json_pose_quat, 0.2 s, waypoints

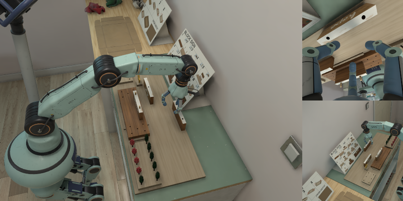R 579 -3 132, -18 -4 -98, -83 -53 17, 62, tips 0 -39 147, 34 19 147, -34 20 146. Base. Camera 257 -720 1033, 18 64 -74, 97 -25 2
{"arm": {"position": [0.579, -0.003, 0.132], "rotation": [0.061, 0.871, -0.483, -0.070], "gripper": 0.062, "thumb": [0.000, -0.039, 0.147], "index": [0.034, 0.019, 0.147], "middle": [-0.034, 0.020, 0.146]}, "base": [0.000, 0.000, 0.000]}

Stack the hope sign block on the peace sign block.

{"arm": {"position": [0.598, -0.008, 0.119], "rotation": [0.075, 0.797, -0.596, -0.068], "gripper": 0.063, "index": [0.034, 0.020, 0.146]}}
